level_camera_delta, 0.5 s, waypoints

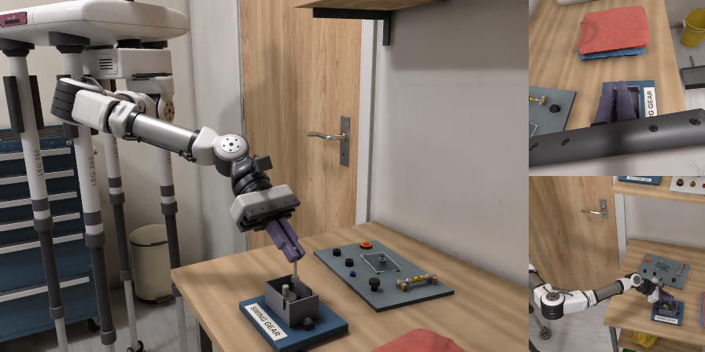R 42 298 640, 48 61 -63, -79 0 -61, 5. Base. Camera 428, -1 25 97, 100 3 0

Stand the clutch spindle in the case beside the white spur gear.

R496534497500500500495 B500500500
